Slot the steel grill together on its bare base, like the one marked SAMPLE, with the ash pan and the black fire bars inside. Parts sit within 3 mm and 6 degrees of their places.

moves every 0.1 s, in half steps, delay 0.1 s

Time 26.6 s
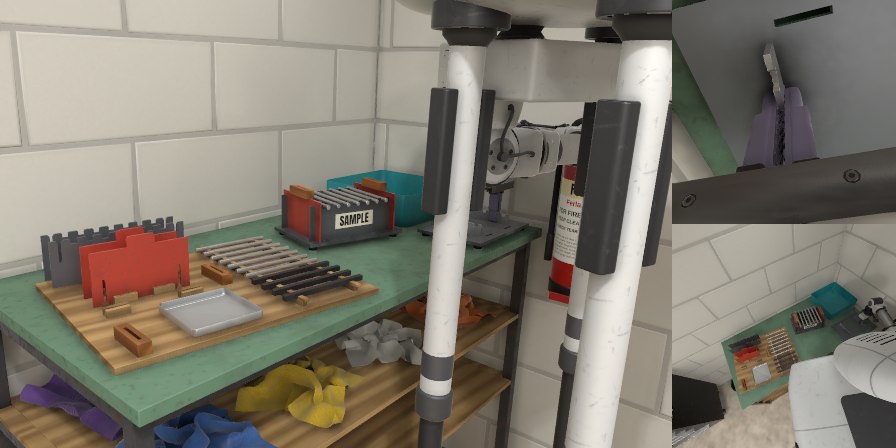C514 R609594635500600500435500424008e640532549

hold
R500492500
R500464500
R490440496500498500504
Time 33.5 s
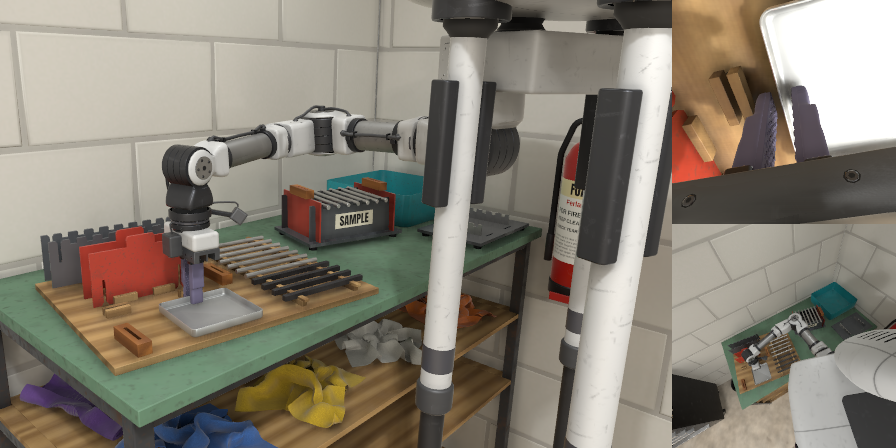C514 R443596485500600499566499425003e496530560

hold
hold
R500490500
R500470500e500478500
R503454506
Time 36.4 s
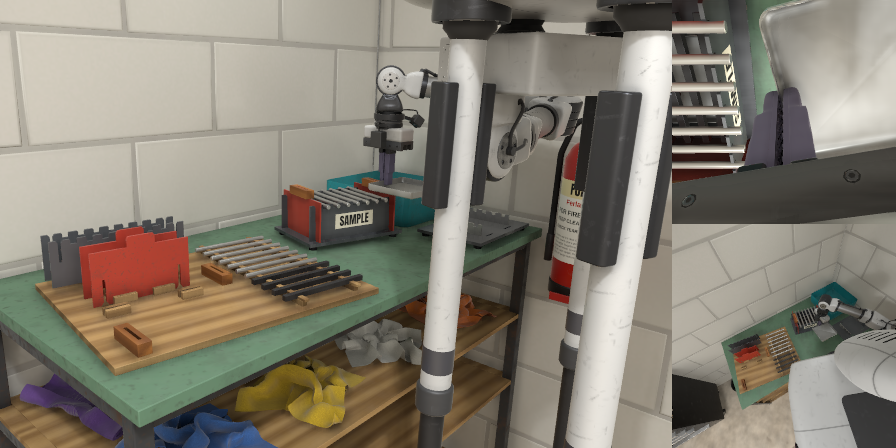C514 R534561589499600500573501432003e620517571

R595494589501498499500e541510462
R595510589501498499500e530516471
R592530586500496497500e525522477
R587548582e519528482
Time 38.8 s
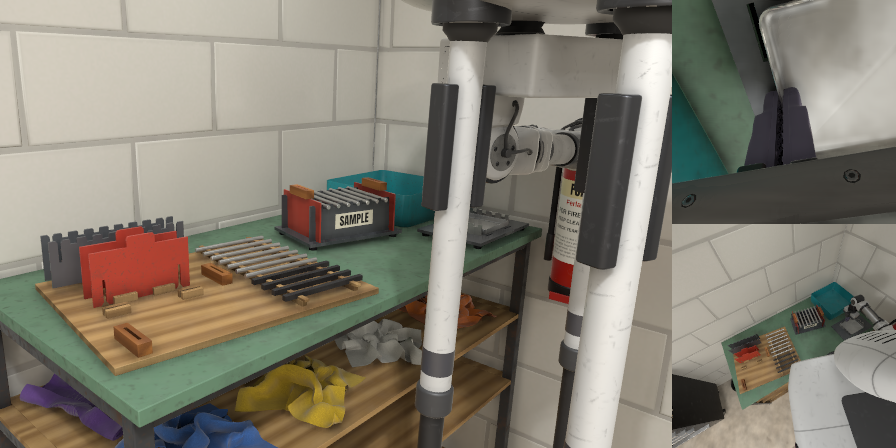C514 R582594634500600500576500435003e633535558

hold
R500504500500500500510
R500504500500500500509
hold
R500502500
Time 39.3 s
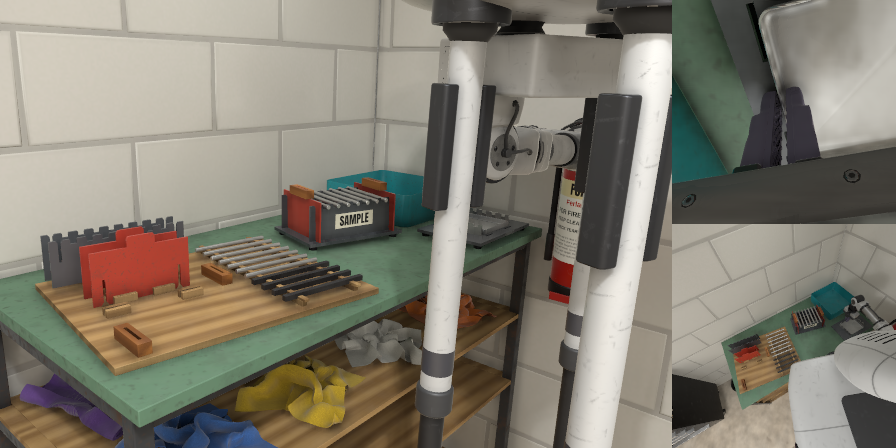C514 R582594634500600500576500435013e633535559

R500488500
R500464500
R490440499501500499515
R473428494e493462510
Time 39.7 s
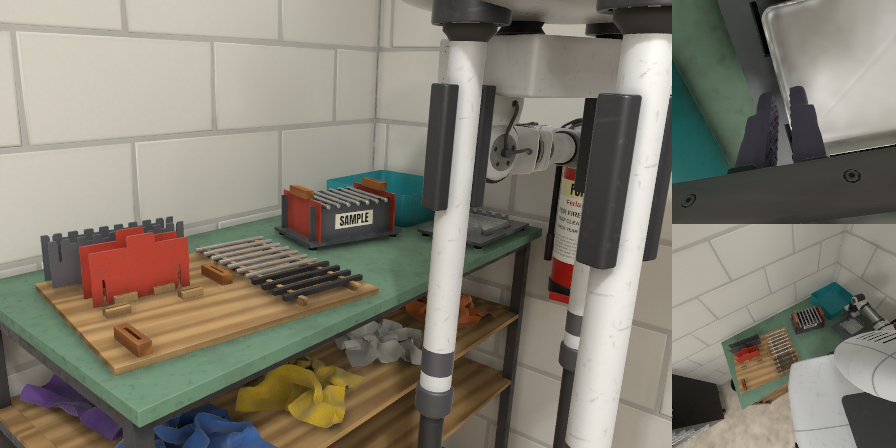C514 R582590634500600500576500435012e633534559

R444426486500500500500e488460519
R416426479499502501500e477460528
R396428474e466462536
R390428468500504500500e460460539
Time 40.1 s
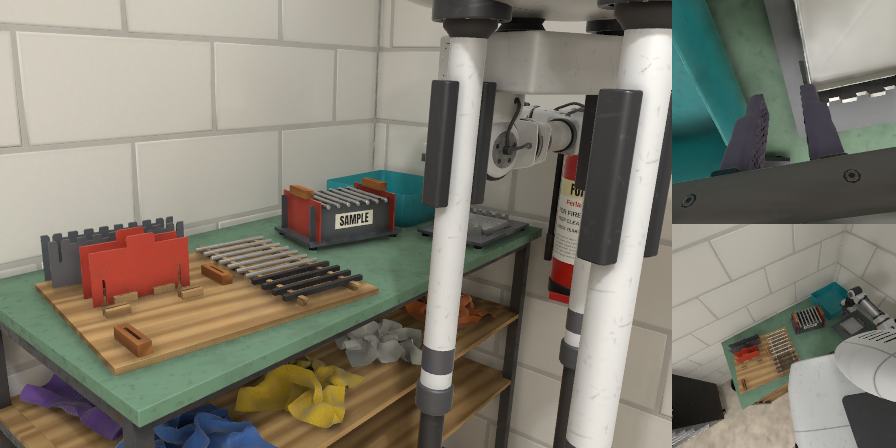C514 R566573630500600500575500434027e628524564

R388434461e456462538
R388442455500504500500e454468537
R387458448e452474537
R383476440499504501500e447480538
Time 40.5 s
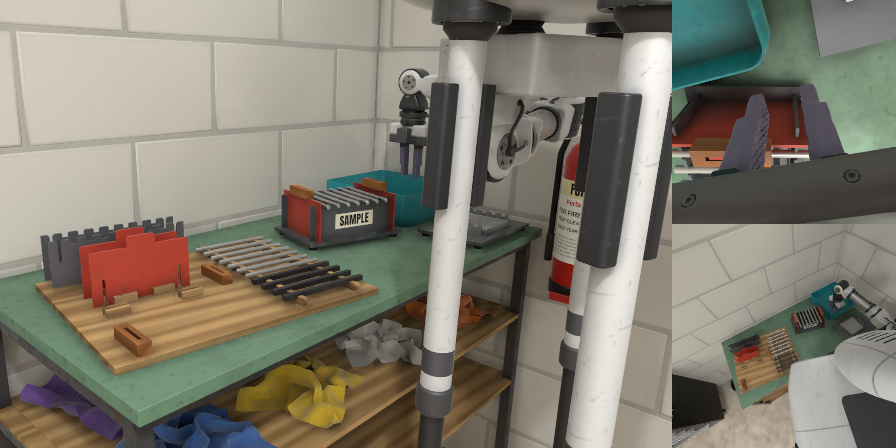C514 R546562622500600501574500432027e621519570

R385494430e446488537
R389500423499504501500e446488534
R397500414500504500500
R405500405500504500500
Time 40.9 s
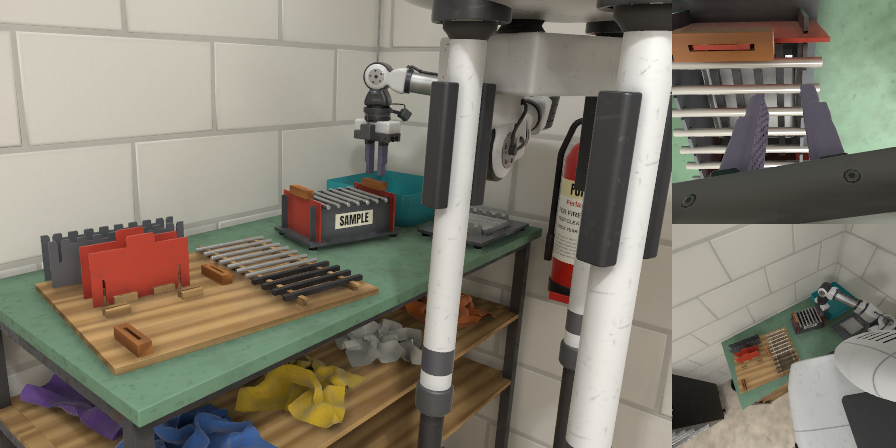C514 R521560605500600501572500430027e607514579

R413500397499504501500e446488526
R422500391499504501500e443484523
R430500385e441482522
R437500380499504501500e437484520
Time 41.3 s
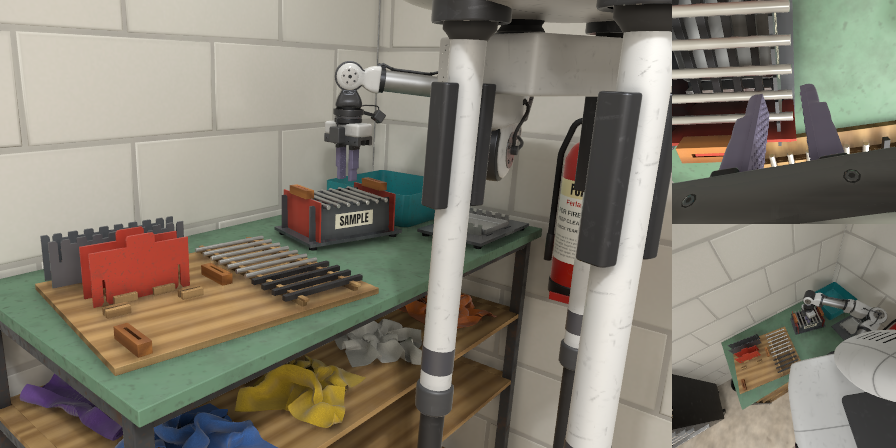C514 R507560585500600500570500429027e598512583

R447508379e437484518
R458522378500504500500e435488516
R467538381500504500500e433498516
R472554383e430506516
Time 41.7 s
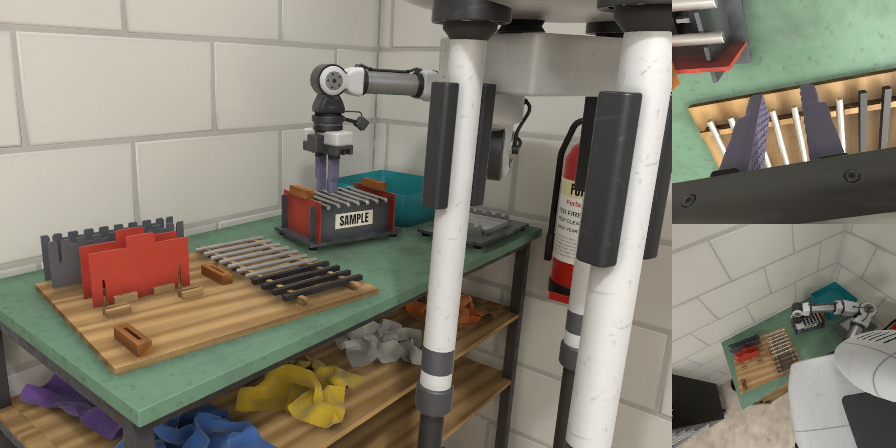C514 R496564557500600501568501427027e582509587

R479564385497502500500e425510515
R484568383497502500500
R488560393499502501500
R493550411499502501500
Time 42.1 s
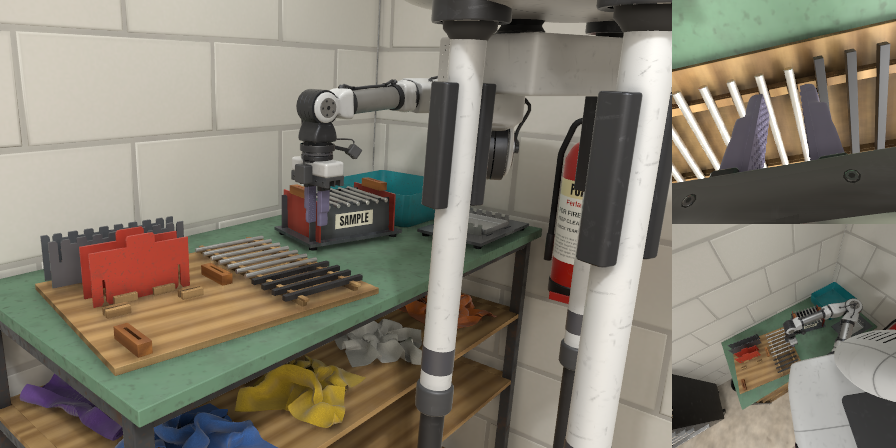C514 R493576536500600500567500426027e569510589

R497532442
R498514473
hold
hold
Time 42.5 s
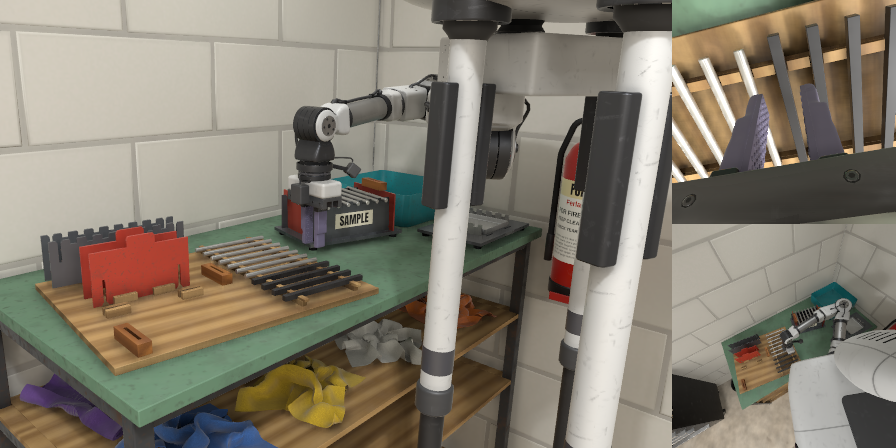C514 R493581526500600500566500425027e557513589

hold
hold
R494518497
R488536492e476512499
R487548491e470520500
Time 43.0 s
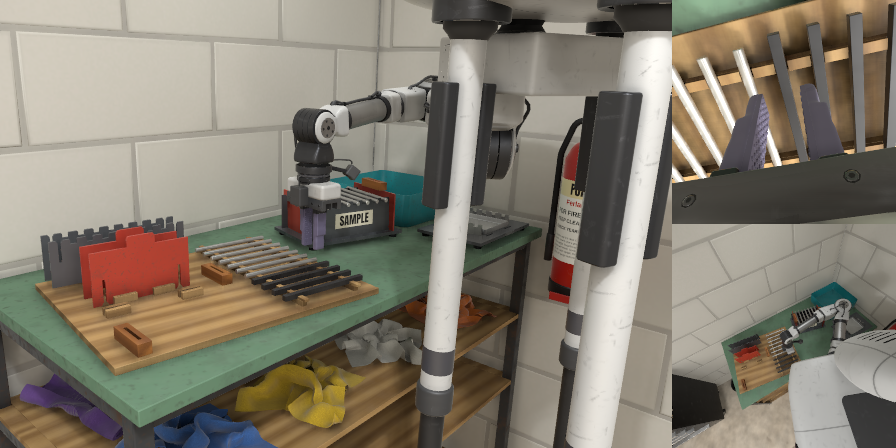C514 R492583526500600499566500425027e557513590

R491548495e480520501
R497540497
R500530500
R500514500
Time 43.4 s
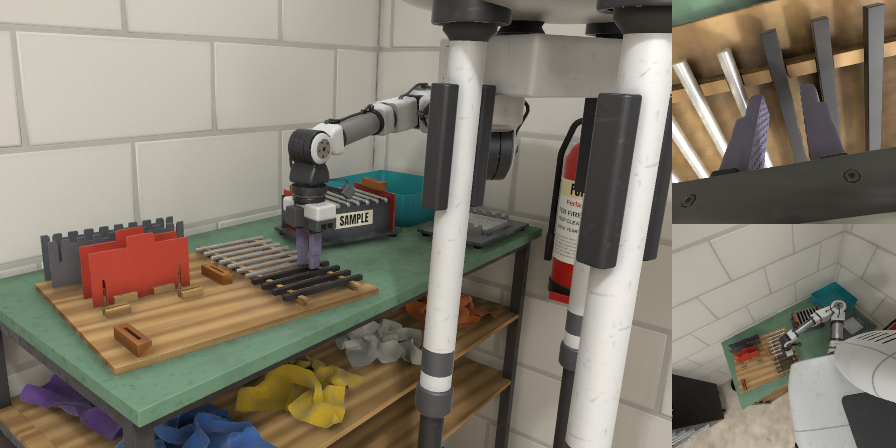C514 R490593525500600499566500425027e552518590

R500506500
hold
hold
R500500500500500500474
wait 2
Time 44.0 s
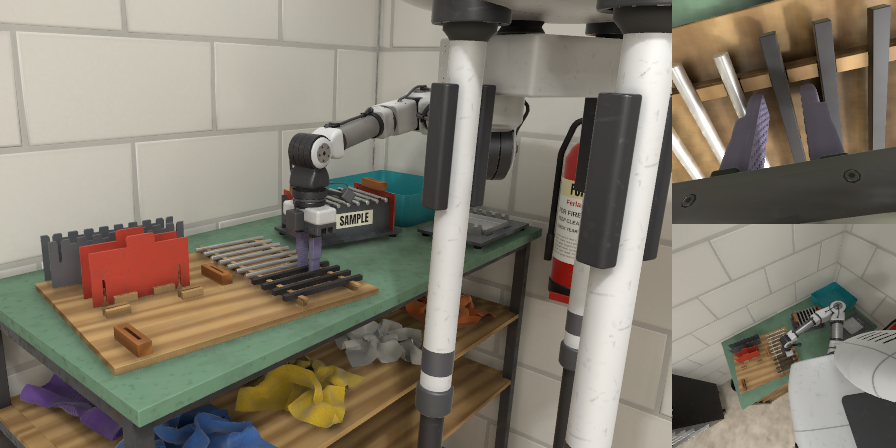C514 R490594525500600499566500425027e552519590

hold
hold
hold
R500496500
R500480500
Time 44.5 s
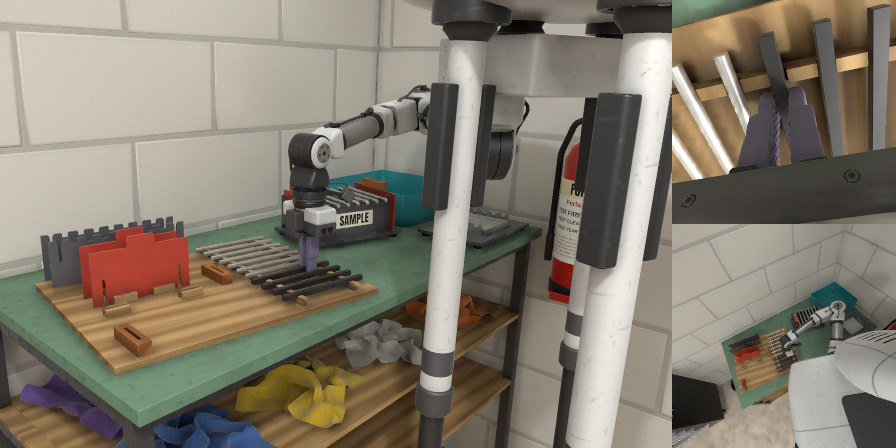C514 R490594525500600499566500425010e552519590

R500462503
R502448510
R504444525
R509442558e562472498
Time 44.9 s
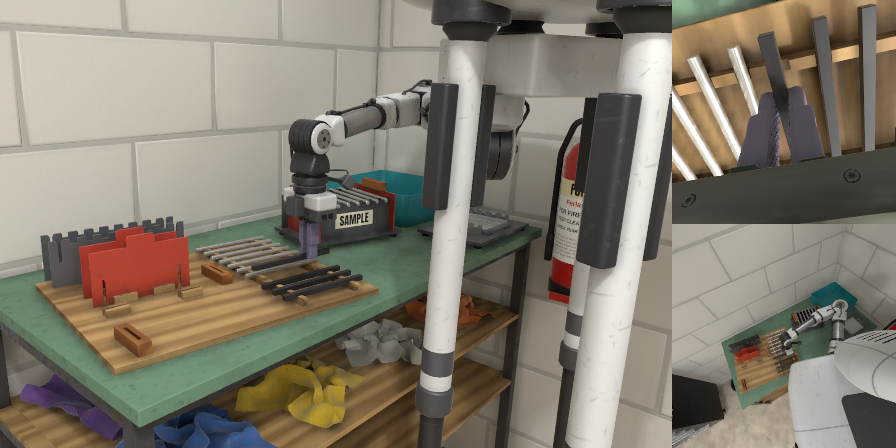C514 R491586526500600500566500425010e554516590

R513440589500498500500e586472496
R516438606e597476493
R520436610e589482487
R523432607500498500500e583484485
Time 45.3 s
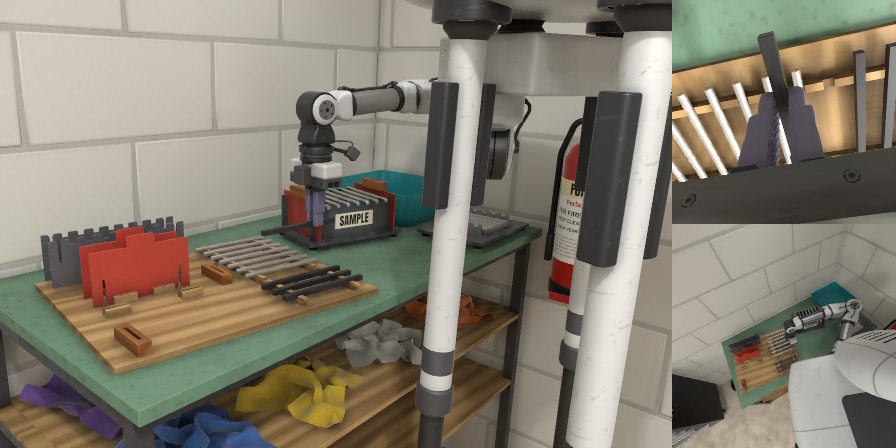C514 R494572547500600499567500426010e574510588

R526430607
R532444609503498500500
R539460613503498500500
R548480616500496500500e563510482
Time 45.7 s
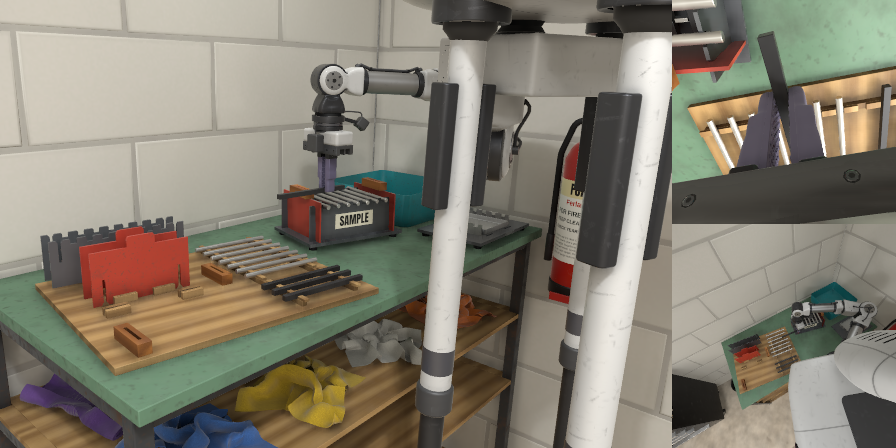C514 R499561566500600500568500427010e586508586

R556494616e563510480
R566500611500498500500
R576500607503498500500
R582500599503496500500e561516473
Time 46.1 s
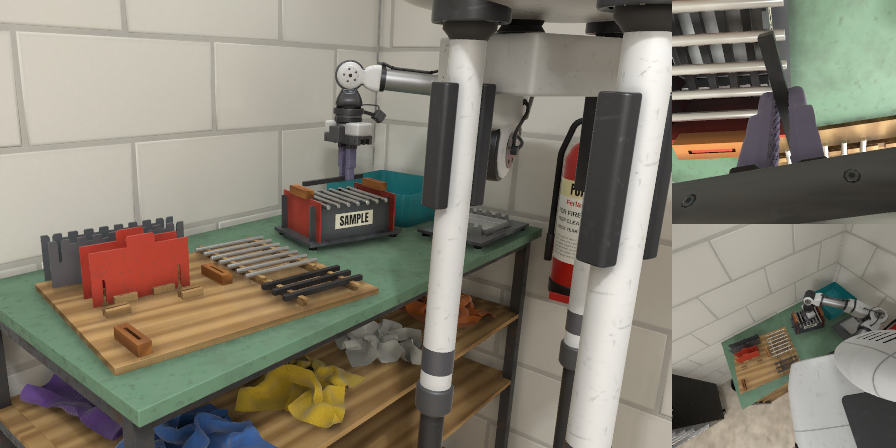C514 R510560590500600499570500428010e599511582

R591500593500496500500e557514471
R597500583500496500500e558510467
R604500576e558510464
R611500566501496499500e560510460
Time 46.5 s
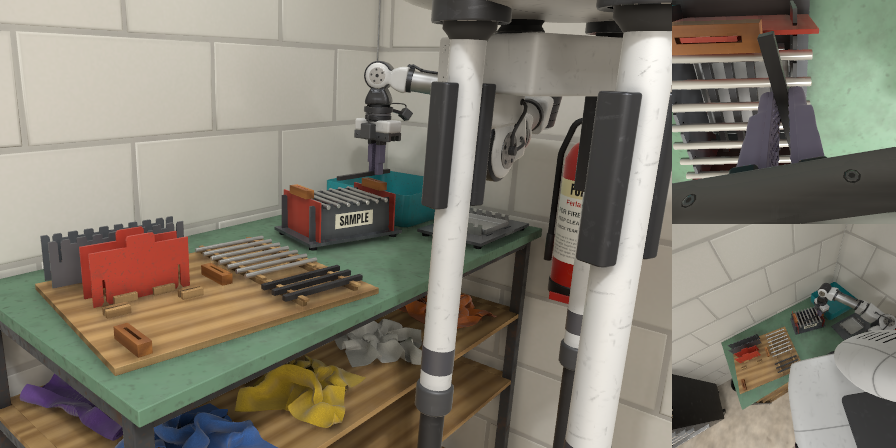C514 R529560608499600500572500430010e611514576

R616500557e555510459
R619500549500498500500e557512454
R622504540500498500500e556512452
R620522530500496500500e554518449
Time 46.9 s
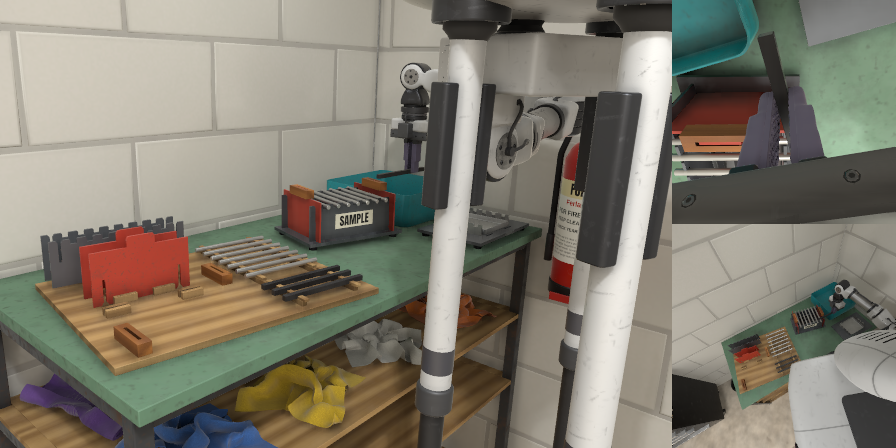C514 R553560620500600500573500432010e623517568

R618542520e552528447
R616554513500498500500e551534446
R616552508500498500500e546532445
R619554502e542530443
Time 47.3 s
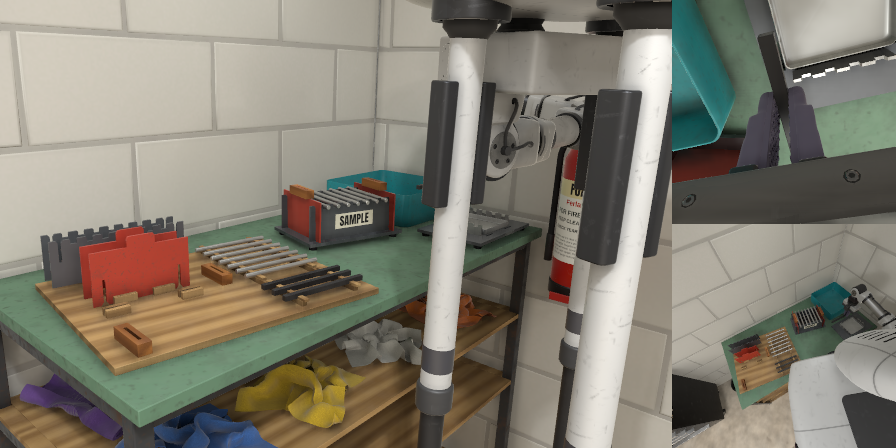C514 R577568625499600500575500433010e634522557

R619550499500498500500e539526444
R616544496
R606542492500498500500
R573544495
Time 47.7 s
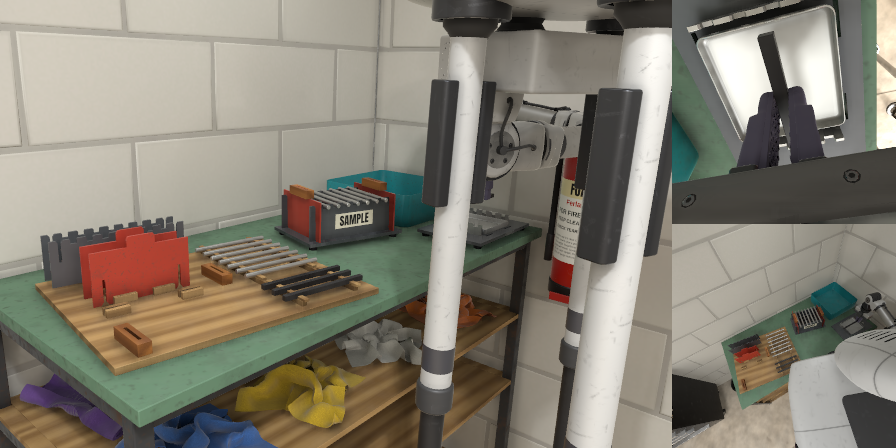C514 R603580624499600500576500434010e643529543

R538542497
R511528500
hold
hold
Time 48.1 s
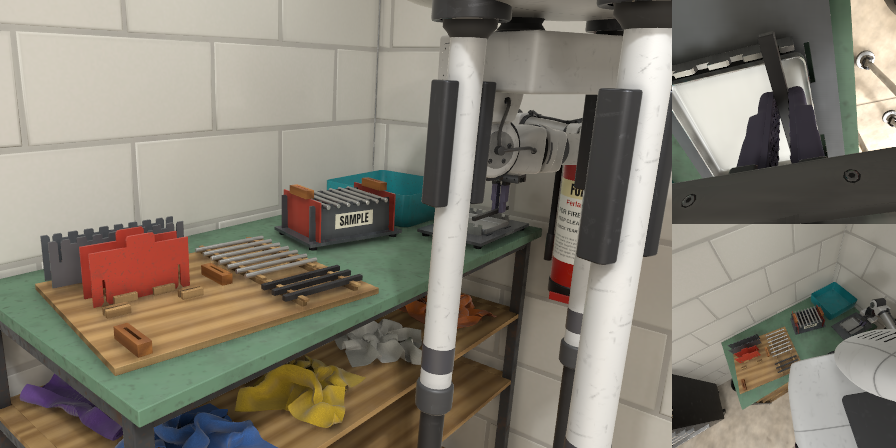C514 R608586624500600500576500435010e644533541

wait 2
R500504500500498500500
R500512500
R500516500
R500514500e500502500
